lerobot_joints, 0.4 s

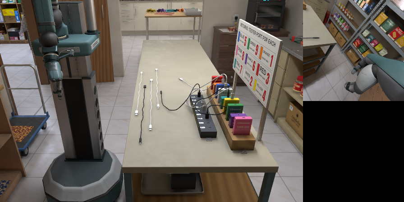R joints -18 26 142 -25 0, 443 138 186, 0 0 -100, 95 30 0, 18, tips 15 24 124, 15 70 125, 6 43 75. Torso joints 800. Base. Camera 1395 563 639, -89 -4 -45, -3 100 -1
{"j1.pos": -17.7, "j2.pos": 26.1, "j3.pos": 141.8, "j4.pos": -25.1, "j5.pos": 0.2, "grip.pos": 18, "thumb_x.pos": 15.2, "thumb_y.pos": 24.0, "thumb_z.pos": 124.2, "index_x.pos": 15.2, "index_y.pos": 69.8, "index_z.pos": 125.3, "middle_x.pos": 6.4, "middle_y.pos": 43.4, "middle_z.pos": 74.6, "t1.pos": 800.3, "forward.pos": 0.0, "left.pos": 0.0, "turn_left.pos": 0.0}

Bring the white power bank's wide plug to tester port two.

{"j1.pos": -17.8, "j2.pos": 26.1, "j3.pos": 141.9, "j4.pos": -25.0, "j5.pos": 0.3, "grip.pos": 19, "thumb_x.pos": 15.4, "thumb_y.pos": 23.6, "thumb_z.pos": 124.2, "index_x.pos": 15.1, "index_y.pos": 69.3, "index_z.pos": 125.2, "middle_x.pos": 6.3, "middle_y.pos": 43.5, "middle_z.pos": 74.8, "t1.pos": 800.3, "forward.pos": 2.2, "left.pos": 0.0, "turn_left.pos": 1.5}
